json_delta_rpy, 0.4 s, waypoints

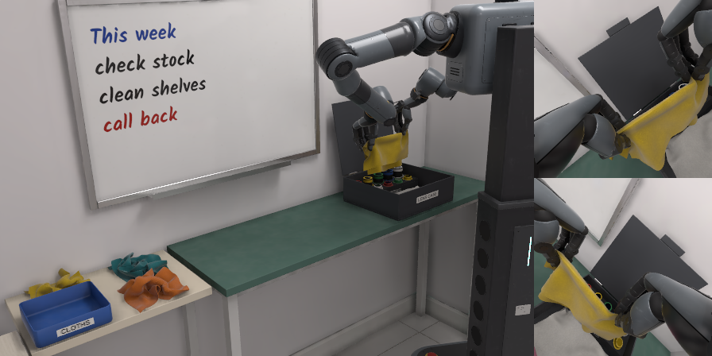R 429 149 278, -1 -1 -100, 80 60 -1, 0, tips 16 38 123, 24 52 125, 6 50 125, -13 48 121. L 358 295 251, 7 -12 -99, -94 -34 -3, 0, tips 15 -39 123, 24 -51 125, 6 -52 126, -13 -48 121. Base. Camera -1426 887 740, 95 -12 -30, -14 -99 -5

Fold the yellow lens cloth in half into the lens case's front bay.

{"right": {"position": {"x": -0.5, "y": 0.3, "z": -7.8}, "thumb": {"thumb_x": 5.8, "thumb_y": 34.3, "thumb_z": -17.9}, "index": {"index_x": -2.0, "index_y": -21.8, "index_z": -11.1}, "middle": {"middle_x": 0.0, "middle_y": -12.8, "middle_z": -6.9}, "ring": {"ring_x": -0.5, "ring_y": 0.5, "ring_z": 0.0}}, "left": {"position": {"x": -5.3, "y": 1.5, "z": 3.2}, "rotation": {"roll": 3.6, "pitch": 2.8, "yaw": -1.2}, "thumb": {"thumb_x": 7.0, "thumb_y": -35.3, "thumb_z": -18.9}, "index": {"index_x": -2.0, "index_y": 23.6, "index_z": -12.0}, "middle": {"middle_x": 0.0, "middle_y": 15.0, "middle_z": -8.0}, "ring": {"ring_x": -0.1, "ring_y": -0.8, "ring_z": 0.0}}}
